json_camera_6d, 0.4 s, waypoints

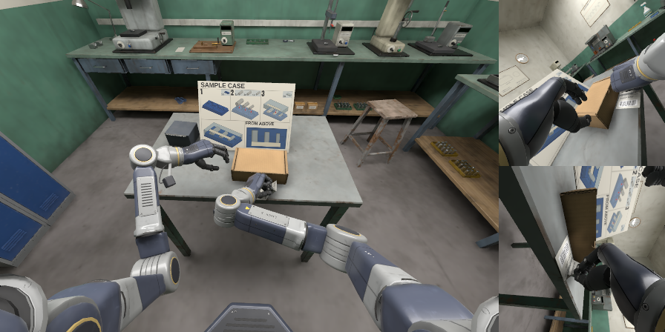R 73 92 686, 73 31 61, -7 -85 51, 0, tips 17 40 124, 24 49 125, 6 50 125, -10 43 56, -22 42 51. L -101 -9 648, 51 37 78, -72 67 16, 30, tips 15 -24 124, 24 -69 125, 7 -69 125, -10 -41 66, -21 -39 59. Base. Camera 593, 0 -68 -73
{"right": {"position": [0.073, 0.092, 0.686], "rotation": [-0.680, 0.418, 0.602, -0.070, -0.855, 0.514], "gripper": 0.000, "thumb": [0.017, 0.040, 0.124], "index": [0.024, 0.049, 0.125], "middle": [0.006, 0.050, 0.125], "ring": [-0.010, 0.043, 0.056], "little": [-0.022, 0.042, 0.051]}, "left": {"position": [-0.101, -0.009, 0.648], "rotation": [0.466, 0.643, -0.608, -0.724, 0.672, 0.155], "gripper": 0.030, "thumb": [0.015, -0.024, 0.124], "index": [0.024, -0.069, 0.125], "middle": [0.007, -0.069, 0.125], "ring": [-0.010, -0.041, 0.066], "little": [-0.021, -0.039, 0.059]}, "base": [0.000, 0.000, 0.000]}

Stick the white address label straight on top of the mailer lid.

{"right": {"position": [0.071, 0.088, 0.678], "rotation": [-0.670, 0.424, 0.609, -0.078, -0.856, 0.511], "gripper": 0.000, "thumb": [0.022, 0.083, 0.097], "index": [0.017, 0.027, 0.113], "middle": [0.004, 0.029, 0.111], "ring": [-0.011, 0.042, 0.056], "little": [-0.021, 0.042, 0.051]}, "left": {"position": [-0.102, -0.008, 0.646], "rotation": [0.466, 0.644, -0.607, -0.724, 0.672, 0.156], "gripper": 0.030, "thumb": [0.015, -0.024, 0.124], "index": [0.023, -0.070, 0.125], "middle": [0.007, -0.069, 0.125], "ring": [-0.010, -0.041, 0.066], "little": [-0.021, -0.039, 0.060]}, "base": [0.000, 0.000, 0.000]}
